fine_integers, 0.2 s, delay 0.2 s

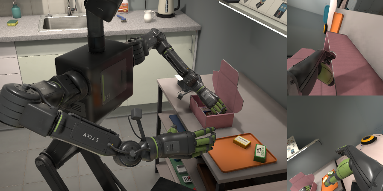R 494 -153 368, -2 97 -23, 98 7 21, 96, tips 15 -12 123, 21 106 124, 4 106 125, -13 107 122, -28 104 102. L 379 497 35, 49 38 -78, -72 69 -11, 59, tips 15 -10 124, 21 -84 126, 4 -84 125, -12 -84 122, -28 -87 110. Base. Camera 753 -865 897, -45 75 -49, 85 52 2
49433,-15319,36833,-12264,-15594,-12148,9600,1495,-1202,12307,2112,10563,12425,395,10632,12533,-1254,10667,12163,-2814,10435,10223,37909,49682,3521,-10130,22652,2086,5898,1498,-999,12439,2125,-8396,12576,369,-8398,12513,-1244,-8403,12176,-2771,-8692,10969,0,0,0

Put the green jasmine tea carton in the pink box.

49438,-15311,36834,-12256,-15594,-12159,9600,1492,-1200,12307,2112,10562,12425,393,10631,12533,-1256,10666,12164,-2815,10434,10224,37992,48998,8384,-10176,22677,2158,5890,1468,-976,12442,2120,-8390,12579,375,-8460,12514,-1239,-8340,12175,-2760,-8689,10970,-5,2,0
